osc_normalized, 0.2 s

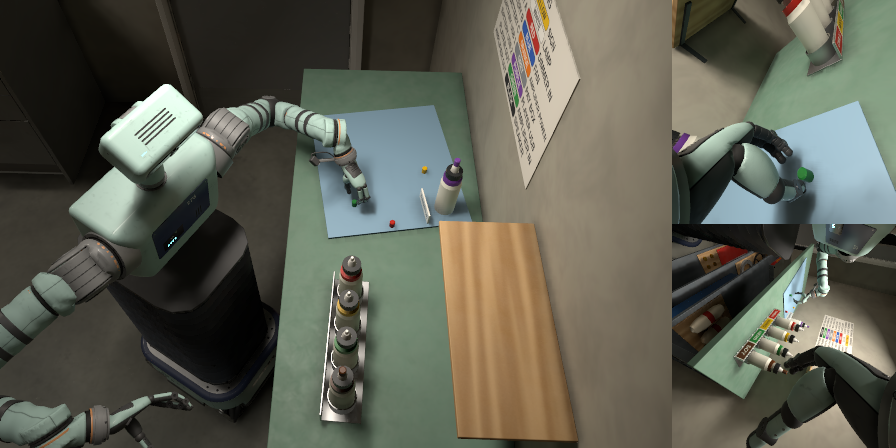R 405 -377 247, 84 9 -53, -10 99 0, 81, tips 13 -10 103, 18 89 104, 3 90 105. L 350 402 55, 0 1 -100, -97 24 0, 31, tips 13 -17 104, 20 -61 105, 6 -61 105. Base. Camera 792 -420 1306, -29 47 -83, 85 53 0

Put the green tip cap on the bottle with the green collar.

[0.000, 0.000, 0.000, 0.000, 0.000, 0.000, -1.00, 0.000, 0.000, 0.000, 0.000, 0.000, 0.000, 0.000, 0.000, 0.000, 0.005, 0.002, -0.104, -0.020, 0.006, 0.000, 0.21, 0.000, 0.000, 0.000, 0.000, 0.000, 0.000, 0.000, 0.000, 0.000, 0.000, 0.000, 0.000]
